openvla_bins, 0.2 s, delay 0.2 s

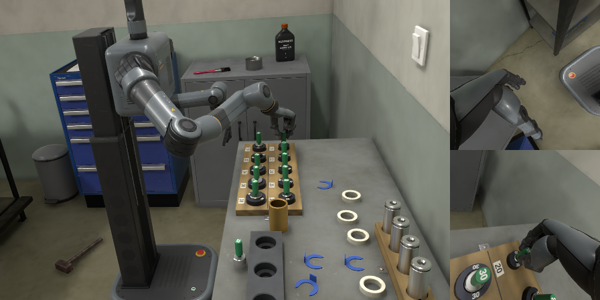R 213 -56 1548, 13 88 45, 84 -34 43, 8, tips 16 33 123, 24 56 124, 6 58 124, -14 43 57. L -50 -66 1972, -55 69 47, -83 -51 -23, 96, tips 17 13 122, 29 -106 123, 6 -107 125, -18 -107 121. Base. Camera 1543, -8 -90 -42

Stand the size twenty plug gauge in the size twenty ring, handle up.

128 129 129 128 128 128 0 128 128 128 128 128 128 128 128 128 128 128 128 128 128 128 128 128 128 255 128 128 128 128 128 128 128 128 128 128 128 128 128 128 128
